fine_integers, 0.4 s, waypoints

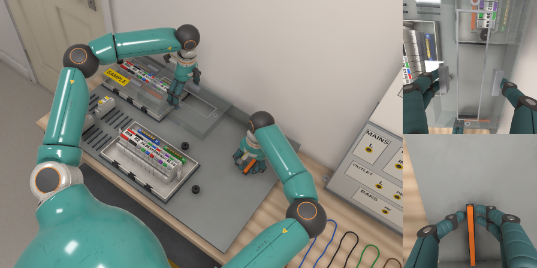R 576 -51 44, 0 1 -100, -7 100 1, 19, tips 0 -19 145, 12 17 147, -12 18 146. L 589 242 170, 0 0 -100, 100 7 0, 103, tips 0 61 146, 12 -59 147, -12 -59 147. Base. Camera -75 -328 1126, 48 35 -80, 65 -76 6
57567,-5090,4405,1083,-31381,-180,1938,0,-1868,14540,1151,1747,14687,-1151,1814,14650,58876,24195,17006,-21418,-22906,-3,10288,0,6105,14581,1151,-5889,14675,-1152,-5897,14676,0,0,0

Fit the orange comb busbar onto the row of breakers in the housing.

57525,-5064,3779,1088,-31379,-171,345,0,-1192,14541,1151,934,14694,-1152,941,14654,58837,24205,17111,-21419,-22908,-7,8829,0,865,13809,1151,-1669,14383,-1152,-1679,14383,-1,0,1
